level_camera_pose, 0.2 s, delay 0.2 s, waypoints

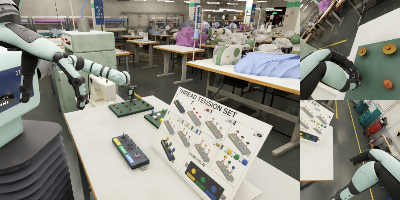R -154 111 293, 0 100 0, 99 0 -15, 81, tips 13 -10 103, 18 89 104, 3 90 105. L -135 496 1281, 1 100 3, -20 3 -98, 19, tips 13 -24 105, 20 -54 106, 6 -56 105. Base. Camera 1336, 0 37 93, 100 1 0
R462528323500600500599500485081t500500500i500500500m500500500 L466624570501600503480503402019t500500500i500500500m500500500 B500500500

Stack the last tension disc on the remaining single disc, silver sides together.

L467613563500600503480503402004t500492498i500504499m500503499
